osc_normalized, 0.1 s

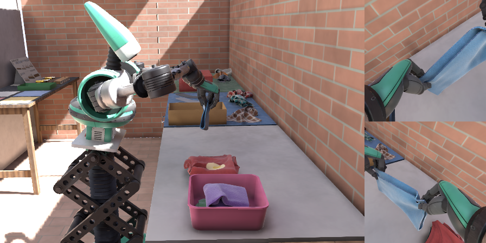R 465 19 248, 0 29 -96, 95 29 9, 1, tips 19 36 126, 22 53 126, 6 50 125, -13 47 122, -27 49 109. L 468 244 183, 5 -25 -97, -98 16 -9, 0, tips 16 -36 125, 21 -51 126, 5 -49 126, -13 -47 122, -28 -49 110. Base. Camera 348 -1543 600, 0 96 -27, 100 0 -2

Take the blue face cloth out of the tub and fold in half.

[-0.027, 0.008, -0.061, 0.009, 0.019, -0.014, 1.00, 0.000, 0.000, 0.000, 0.000, 0.000, 0.000, 0.000, 0.000, 0.000, 0.000, 0.000, 0.000, 0.000, 0.000, 0.000, -0.023, 0.020, 0.001, 0.062, -0.004, -0.020, 1.00, 0.000, 0.000, 0.000, 0.000, 0.000, 0.000, 0.000, 0.000, 0.000, 0.000, 0.000, 0.000, 0.000, 0.000, 0.000, 0.000, 0.000, 0.000]
